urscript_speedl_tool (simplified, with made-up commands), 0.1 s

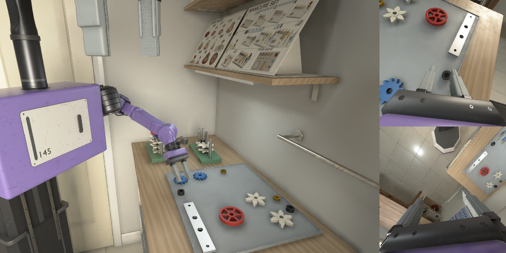R -80 -10 306, 0 100 0, 39 0 92, 94. L -21 496 839, 36 77 -54, -83 0 -55, 37. Base. Camera 572, 0 30 95, 100 -1 0

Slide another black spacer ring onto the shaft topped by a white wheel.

right: speedl(in_tool([0.000, 0.000, 0.000, 0.00, 0.00, 0.00]), a=5)
right: rq_move(0)
left: speedl(in_tool([0.002, 0.023, 0.015, 0.00, 0.00, 0.00]), a=5)
left: rq_move(155)
set_base([0.000, 0.000, 0.00])
